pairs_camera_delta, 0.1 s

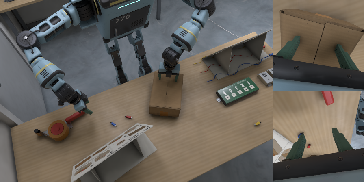R -268 90 1222, 35 40 85, -37 -78 51, 64. L 188 -74 1301, 5 51 86, 99 11 -12, 85. Base. Camera 1958, -5 -52 -85

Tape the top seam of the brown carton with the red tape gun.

R: position x=-55 y=+17 z=+0 rotation rx=-0.8 ry=-4.9 rz=-2.8 grip=-4 | L: position x=+3 y=+5 z=+7 rotation rx=+0.1 ry=+0.0 rz=-0.4 grip=+1 | base forward=+0 left=+0 turn_left=+0.0
